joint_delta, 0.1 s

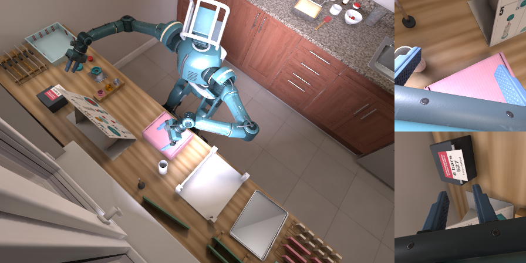R joints 58 66 -47 81 75 -53 -90, 622 -464 173, 72 10 -68, -67 -10 -73, 36. L joints 104 72 -97 123 -101 57 29, 487 235 214, 57 -29 -77, -45 -89 0, 110. Torso joints 375. Base. Camera 807 641 1357, -39 -25 -89, -74 66 14

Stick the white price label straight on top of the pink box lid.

R500501500502499500502500 L500502500501500500499500 B506488500
